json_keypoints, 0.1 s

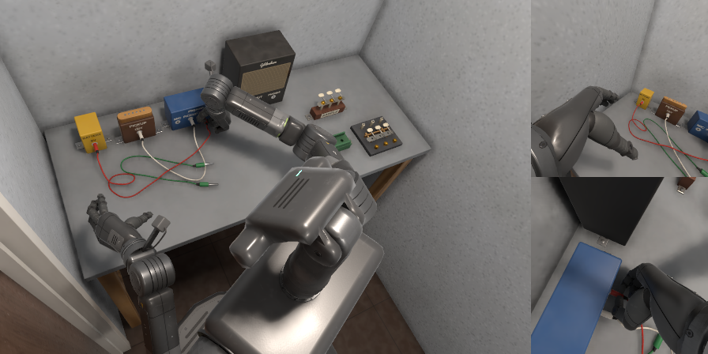R 519 -383 851, 48 31 -82, -44 -73 -53, 0, tips 17 37 106, 19 55 107, 6 46 63, -10 43 56, -22 42 51. L 423 14 977, 48 -63 -60, -87 -44 -23, 96, tips 15 12 123, 21 -106 124, 4 -106 125, -13 -107 122, -28 -104 102. Base. Camera 13 231 1854, 20 -50 -85, -79 -59 16
{"right": {"points": [461.4, -419.7, 949.4, 523.5, -375.2, 856.4, 514.8, -389.8, 845.8], "thumb": [17.5, 36.6, 105.6], "index": [18.9, 54.9, 107.5], "middle": [6.1, 45.6, 62.6], "ring": [-9.9, 42.9, 55.9], "little": [-21.7, 41.6, 50.7]}, "left": {"points": [364.3, 90.0, 1049.3, 372.3, -11.5, 963.2, 472.7, 39.8, 990.2], "thumb": [15.1, 12.0, 123.1], "index": [21.1, -105.7, 124.2], "middle": [4.0, -106.2, 125.3], "ring": [-12.5, -106.8, 121.6], "little": [-28.2, -104.4, 102.2]}, "base": [0.0, 0.0, 0.000]}

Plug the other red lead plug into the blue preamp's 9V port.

{"right": {"points": [467.2, -423.2, 950.7, 530.2, -379.6, 857.8, 521.0, -393.8, 847.1], "thumb": [21.7, 59.6, 90.0], "index": [23.7, 33.6, 90.9], "middle": [6.1, 45.2, 62.9], "ring": [-10.0, 43.1, 55.8], "little": [-21.0, 40.8, 51.2]}, "left": {"points": [364.2, 90.4, 1049.3, 372.1, -11.1, 963.3, 472.6, 40.2, 990.3]}, "base": [0.1, -0.1, 0.000]}
